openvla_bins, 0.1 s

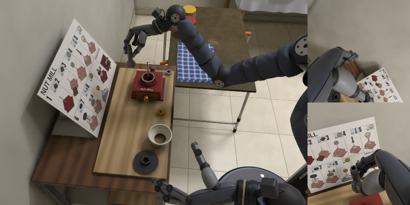R -91 -196 992, -42 87 25, -79 -48 37, 12, tips 14 32 124, 24 59 126, 6 59 125, -10 41 57, -22 41 51. L 51 140 569, -60 -58 56, 75 -65 13, 96, tips 15 12 123, 21 -106 124, 4 -106 125, -13 -107 122, -28 -104 102. Base. Camera 900, -1 -61 -80

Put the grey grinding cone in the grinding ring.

142 123 121 129 136 137 0 128 128 128 128 128 128 128 128 128 127 129 127 128 128 128 128 128 128 128 128 128 255 128 128 128 128 128 128 128 128 128 128 128 128 128 128 128 128 128 128
